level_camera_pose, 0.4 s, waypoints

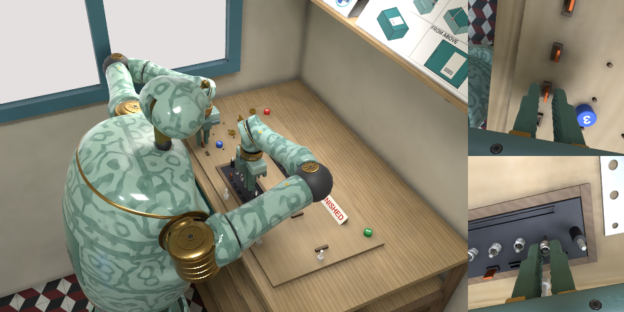R 74 1021 1046, 1 100 0, 43 0 -90, 10. L -83 1043 1280, 0 100 -1, 91 1 42, 16. Base. Camera 1080, 2 65 76, 100 -2 0
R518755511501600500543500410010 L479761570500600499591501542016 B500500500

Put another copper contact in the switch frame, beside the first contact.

R519756512501600500543500410000 L479762570499600500590501543016
